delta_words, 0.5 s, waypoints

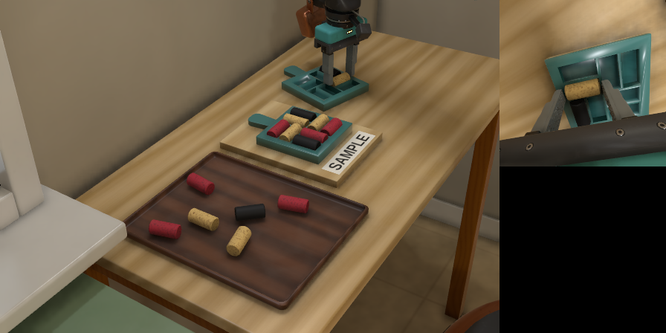R 169 694 1343, 0 100 0, -79 0 -62, 55. Camera 729, -2 57 82, 100 4 0

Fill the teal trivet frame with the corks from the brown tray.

R left 3 up 25 near 10 cw 1 open 7
